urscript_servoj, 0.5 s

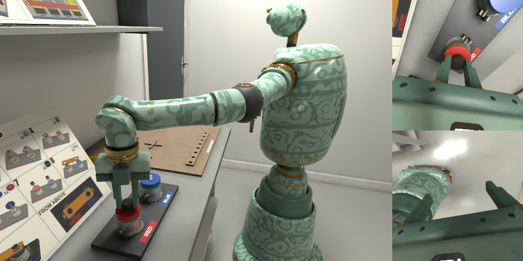R joints -7 14 5 135 123 163 97, 286 -295 767, 0 0 -100, 28 -96 0, 110. L joints 99 94 -92 49 125 -107 -65, 272 778 946, 0 0 -100, -82 -58 0, 27. Torso joints 285. Base. Camera -87 1119 1331, 43 -81 -39, -88 -48 3
servoj([-0.1303, 0.2377, 0.0899, 2.3578, 2.1444, 2.8438, 1.6995]) # right
rq_move(0) # right
servoj([1.7253, 1.6369, -1.6032, 0.8598, 2.1887, -1.8641, -1.1395]) # left
rq_move(193) # left
set_torso([0.285])
set_base([0.000, 0.000, 0.0000])

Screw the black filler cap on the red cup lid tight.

servoj([-0.1313, 0.2345, 0.0889, 2.3555, 2.1485, 2.8345, 1.7054]) # right
servoj([1.8924, 1.6369, -1.7627, 0.8550, 2.1752, -1.8591, -2.2834]) # left
rq_move(255) # left
set_torso([0.286])
